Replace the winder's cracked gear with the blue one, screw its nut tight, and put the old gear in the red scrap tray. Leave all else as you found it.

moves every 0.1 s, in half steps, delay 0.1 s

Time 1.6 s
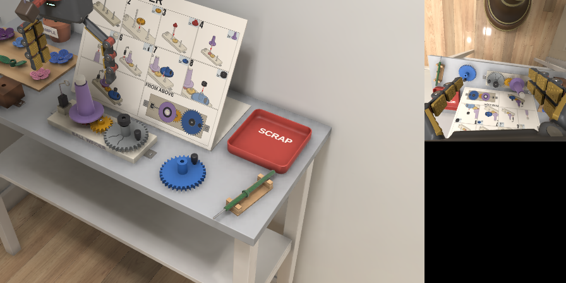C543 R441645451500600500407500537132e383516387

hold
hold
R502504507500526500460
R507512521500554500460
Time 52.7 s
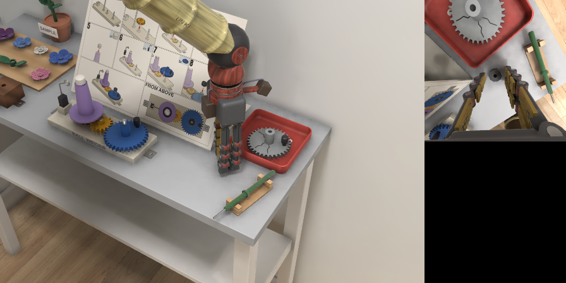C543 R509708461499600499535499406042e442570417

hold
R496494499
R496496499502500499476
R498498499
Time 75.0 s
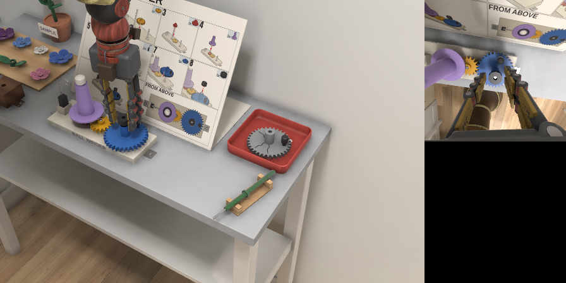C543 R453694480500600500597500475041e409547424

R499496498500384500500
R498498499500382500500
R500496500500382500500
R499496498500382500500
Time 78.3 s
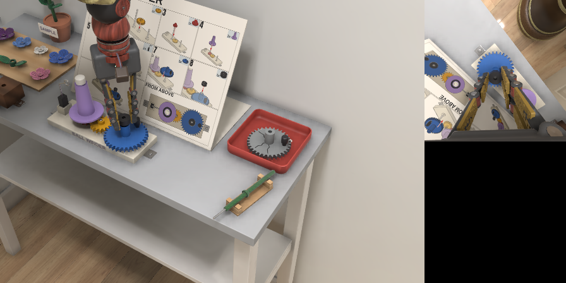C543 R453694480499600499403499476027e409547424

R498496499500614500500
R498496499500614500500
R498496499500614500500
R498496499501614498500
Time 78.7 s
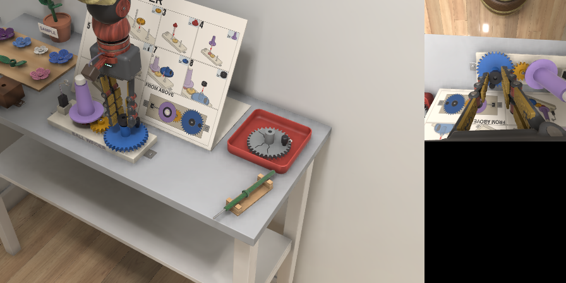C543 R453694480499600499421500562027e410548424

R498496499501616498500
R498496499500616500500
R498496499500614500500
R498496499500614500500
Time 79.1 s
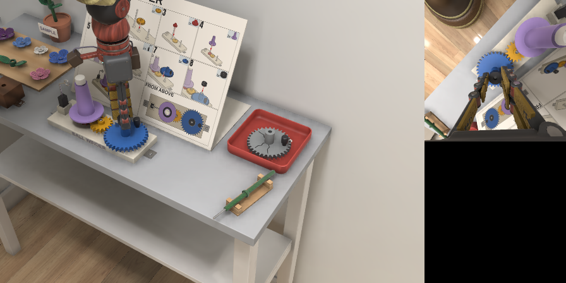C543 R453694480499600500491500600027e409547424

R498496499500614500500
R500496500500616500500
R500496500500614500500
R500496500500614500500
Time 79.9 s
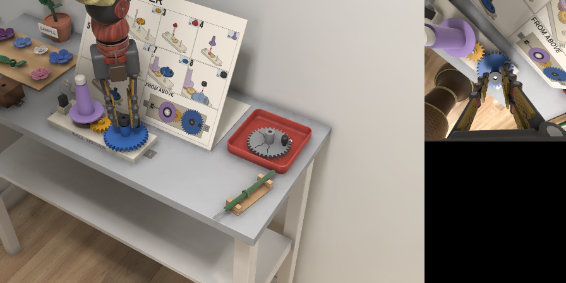C543 R453694480500600500600500506027e409547424

R501496498500576500500
R499496498500562500500
R499496498499538502500
hold
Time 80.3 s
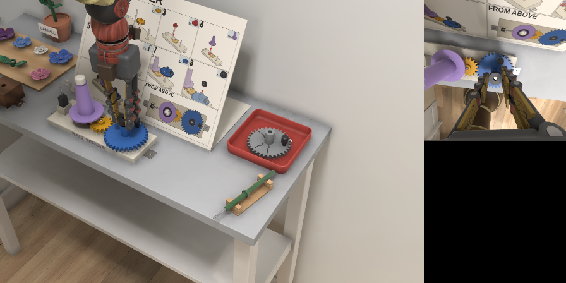C543 R453694480500600500592500462027e409548424

R497496495500506500500
hold
hold
R497496495500502500517
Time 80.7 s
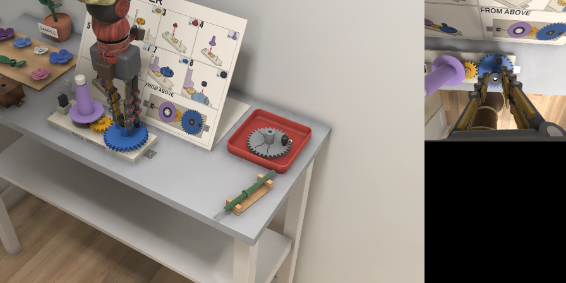C543 R453695480500600500590500457027e409548424

hold
hold
hold
hold
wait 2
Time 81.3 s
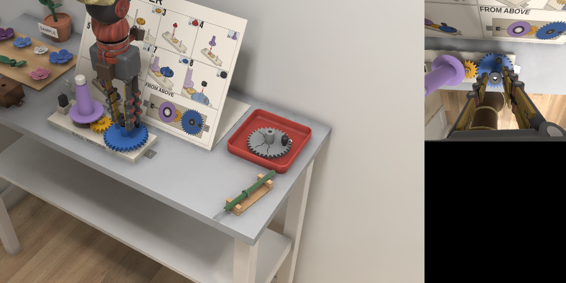C543 R453694480500600500590500456036e409547424

hold
R499494498
R499474498
R499450498500500500540
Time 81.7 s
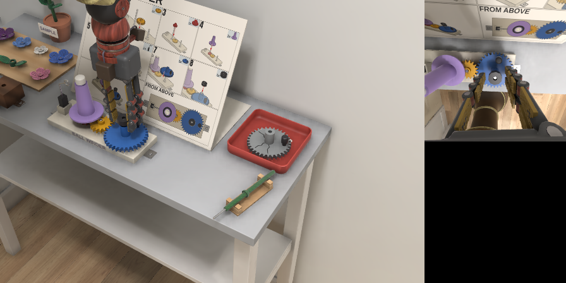C543 R453694480500600500590500456044e409547423

R500426494500500500540
R498412485500500500540
R500410469500500500540
R500420454499500502540
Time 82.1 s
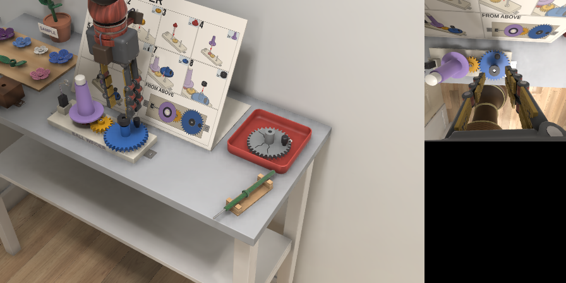C543 R453682479500600500590500456046e405540418

R487432457498500501540
R474440474498500499540
R464458494
R468474503
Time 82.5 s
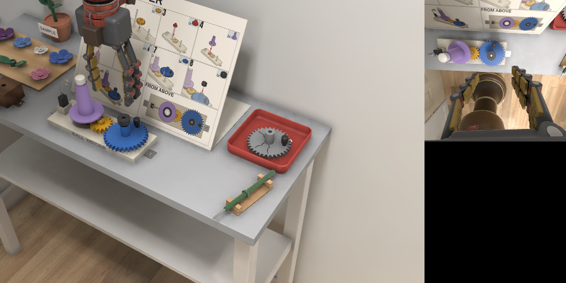C543 R451667471500600500590500456078e399531409

R480488505499500502500
hold
R499498498
hold
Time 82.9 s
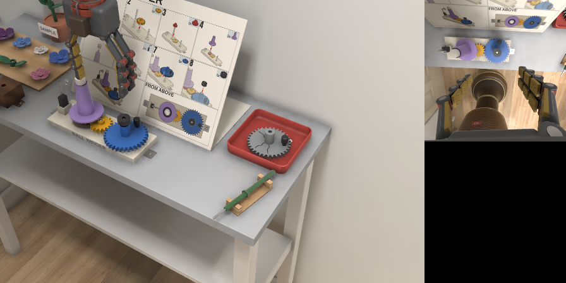C543 R447664472500600500590500456100e396529408

hold
hold
hold
hold
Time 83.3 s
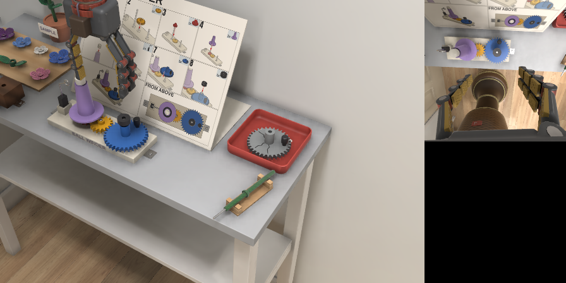C543 R447664472500600500590500456100e396529408

hold
hold
hold
hold
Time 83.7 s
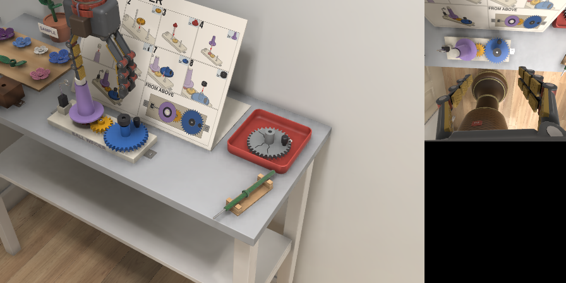C543 R447664472500600500590500456100e397529408

done
